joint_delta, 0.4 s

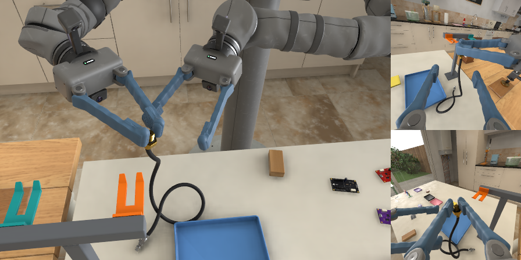R joints 53 36 -35 80 116 -55 144, 740 -144 302, 54 81 -21, 84 -54 9, 11. L joints 71 12 -82 97 26 -80 99, 682 -117 252, 91 -30 -29, -32 -95 1, 90. Camera 1029 -25 622, -68 -12 -72, -17 99 0

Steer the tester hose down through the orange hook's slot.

R464480566501515589468489 L491471476439374570529500
